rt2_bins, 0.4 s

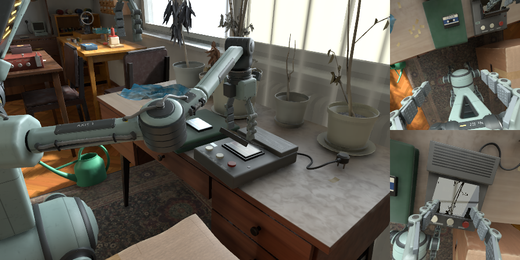R 701 -250 120, 8 0 -100, 0 -100 0, 78. L 481 14 370, 0 0 -100, 0 -100 0, 116. Camera 159 -850 492, 49 76 -42, 84 -54 -1

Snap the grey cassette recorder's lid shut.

0 116 128 103 128 139 128 84 128 128 128 128 128 128 0
